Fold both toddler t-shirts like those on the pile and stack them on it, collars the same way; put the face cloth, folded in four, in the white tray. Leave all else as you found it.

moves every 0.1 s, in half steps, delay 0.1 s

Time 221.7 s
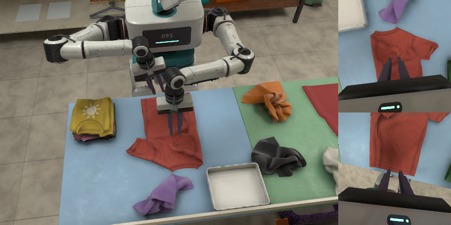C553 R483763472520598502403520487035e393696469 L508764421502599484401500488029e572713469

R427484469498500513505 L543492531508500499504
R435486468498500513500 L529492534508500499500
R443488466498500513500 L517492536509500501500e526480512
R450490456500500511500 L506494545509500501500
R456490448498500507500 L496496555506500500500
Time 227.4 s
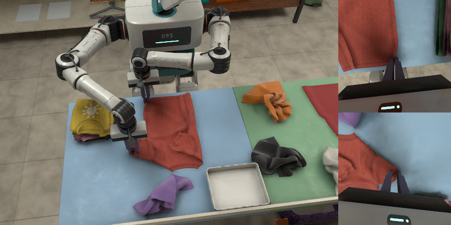C553 R463781407503600501401503487017e405710457 L473781473503600501401503488004e546712467

R503506501500500500495
hold
hold
L502504499
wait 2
R500504500 L502502499
R500502500 L502500499
R500500500500502500500 L502496499
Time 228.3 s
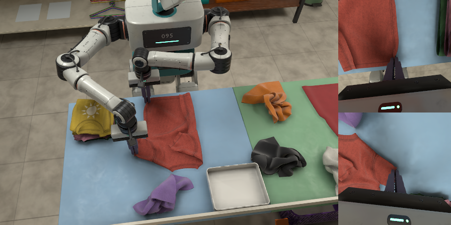C553 R464781408503600501401503487003e406710457 L474780473503600501401503488003e547712467

R500498500 L500496500499500498500
L500496500
hold
hold
hold
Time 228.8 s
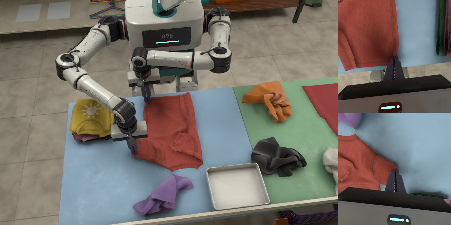C553 R464780408503600501401503488003e406710457 L474780473504600500401504488003e546711467

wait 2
R502492499499500503500 L500498500499500503500
R502482499497500503500 L500496500500500506500
R504472501496500506500 L502492499499500509500
R505466502496500506500 L504490501500500511500
R511462502496500506500 L504488501498500511500
